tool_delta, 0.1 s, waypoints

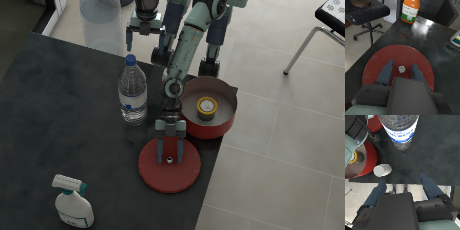R -51 1435 1147, -3 96 -29, -99 0 10, 94. L 32 1563 805, -1 58 -81, -100 0 1, 51. Camera 1602, 2 85 53, 100 -3 0

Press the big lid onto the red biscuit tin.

R499500499500501502500 L500500500500500500460
